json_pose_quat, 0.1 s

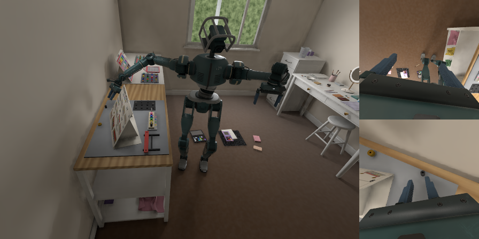R 157 -814 104, 43 -42 -80, -65 -76 5, 31. L 479 328 400, 0 0 -100, 0 -100 0, 110. Base. Camera 1451 -95 906, -81 -6 -59, -13 99 7
{"right": {"position": [0.157, -0.814, 0.104], "rotation": [0.132, 0.892, -0.321, 0.291], "gripper": 0.031}, "left": {"position": [0.479, 0.328, 0.400], "rotation": [0.000, 1.000, 0.000, 0.000], "gripper": 0.110}, "base": [0.000, 0.000, 0.000]}

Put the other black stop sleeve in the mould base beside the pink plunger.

{"right": {"position": [0.166, -0.837, 0.073], "rotation": [0.125, 0.877, -0.343, 0.313]}, "left": {"position": [0.479, 0.327, 0.400]}}
